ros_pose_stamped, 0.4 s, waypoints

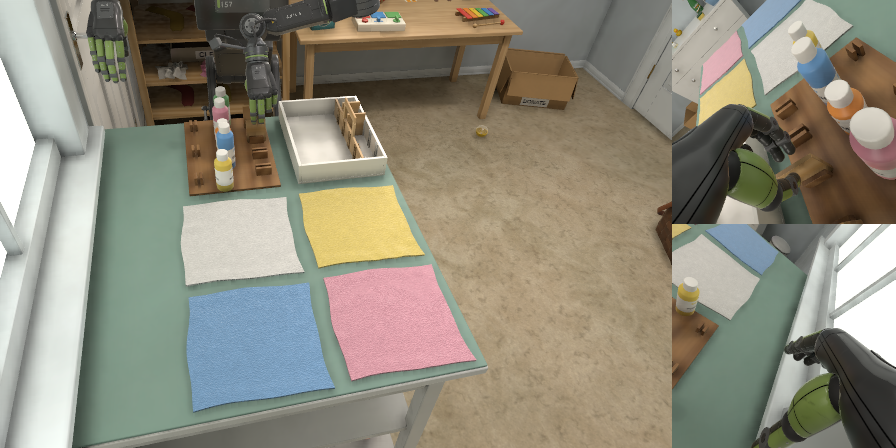R 500 -299 1061, 0 0 -100, 100 0 0, 96, tips 15 -12 123, 21 106 124, 4 106 125, -13 107 122, -28 104 102. L 480 7 892, 1 0 -100, -100 -6 -1, 20, tips 15 -30 123, 24 -65 124, 6 -65 125, -10 -40 66, -22 -39 59. Base. Camera 1691 -54 1682, -69 18 -70, 18 98 7
right_pose: {position: {x: 0.4999, y: -0.2986, z: 1.0614}, orientation: {x: -0.707, y: -0.707, z: 0.000, w: 0.002}}
right_gripper: {position: 0.0960}
right_thumb: {thumb_x: 0.0149, thumb_y: -0.0121, thumb_z: 0.1231}
right_index: {index_x: 0.0211, index_y: 0.1056, index_z: 0.1242}
right_middle: {middle_x: 0.0039, middle_y: 0.1063, middle_z: 0.1253}
right_ring: {ring_x: -0.0126, ring_y: 0.1067, ring_z: 0.1216}
right_little: {little_x: -0.0282, little_y: 0.1044, little_z: 0.1022}
left_pose: {position: {x: 0.4805, y: 0.0071, z: 0.8923}, orientation: {x: -0.728, y: 0.685, z: -0.001, w: 0.004}}
left_gripper: {position: 0.0196}
left_thumb: {thumb_x: 0.0154, thumb_y: -0.0304, thumb_z: 0.1233}
left_index: {index_x: 0.0238, index_y: -0.0651, index_z: 0.1245}
left_middle: {middle_x: 0.0060, middle_y: -0.0649, middle_z: 0.1245}
left_ring: {ring_x: -0.0098, ring_y: -0.0401, ring_z: 0.0657}
left_little: {little_x: -0.0216, little_y: -0.0394, little_z: 0.0590}
base: {forward: 0.0000, left: 0.0000, turn_left: 0.000}

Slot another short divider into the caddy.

right_pose: {position: {x: 0.4999, y: -0.2986, z: 1.0615}, orientation: {x: -0.707, y: -0.707, z: 0.000, w: 0.002}}
right_thumb: {thumb_x: 0.0149, thumb_y: -0.0120, thumb_z: 0.1231}
left_pose: {position: {x: 0.4800, y: 0.0068, z: 0.8780}, orientation: {x: -0.729, y: 0.685, z: -0.001, w: 0.004}}
left_gripper: {position: 0.0146}
left_thumb: {thumb_x: 0.0153, thumb_y: -0.0312, thumb_z: 0.1234}
left_index: {index_x: 0.0233, index_y: -0.0642, index_z: 0.1249}
left_middle: {middle_x: 0.0060, middle_y: -0.0639, middle_z: 0.1247}
left_ring: {ring_x: -0.0099, ring_y: -0.0401, ring_z: 0.0659}
left_little: {little_x: -0.0214, little_y: -0.0394, little_z: 0.0584}
